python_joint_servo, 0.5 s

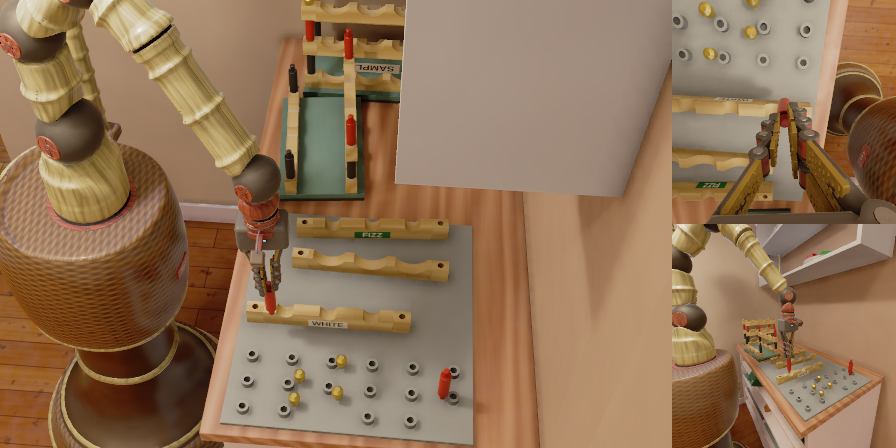R joints 18 -4 38 108 0 37 -120, 445 -136 173, 1 -1 -100, -98 -21 -1, 9. Torso joints 234. Base. Camera 780 -1079 1484, -14 64 -76, 98 21 -1
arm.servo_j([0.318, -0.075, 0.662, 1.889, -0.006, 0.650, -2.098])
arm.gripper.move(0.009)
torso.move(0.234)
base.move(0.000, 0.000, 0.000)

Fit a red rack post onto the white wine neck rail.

arm.servo_j([0.274, -0.159, 0.692, 2.003, -0.001, 0.601, -2.060])
arm.gripper.move(0.000)
